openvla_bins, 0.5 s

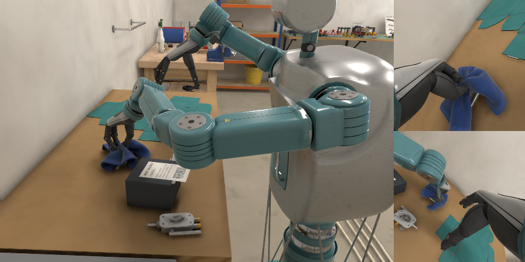R -59 -151 989, -2 92 40, -100 -3 1, 96, tips 15 -12 123, 21 106 124, 4 106 125. L -234 50 981, -4 92 40, 93 18 -31, 5, tips 20 -40 122, 22 -61 126, 4 -59 124. Base. Camera 1331, 2 -92 -40

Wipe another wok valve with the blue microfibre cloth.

128 128 128 128 128 128 255 128 128 128 128 128 128 128 128 128 126 138 106 128 128 128 0 128 128 128 128 128 128 128 128 128 128 128 128
